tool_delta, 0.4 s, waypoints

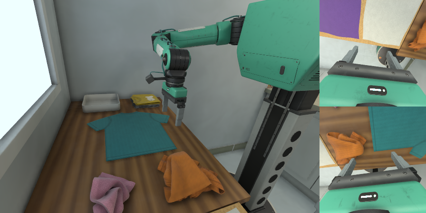R 66 271 528, 1 100 -1, -38 1 93, 110. L 295 243 104, 1 100 -1, -33 1 95, 88. Base. Camera 1227, 3 41 91, 100 -8 0

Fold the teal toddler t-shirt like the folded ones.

R477526529516500451500 L500500500 B500500500
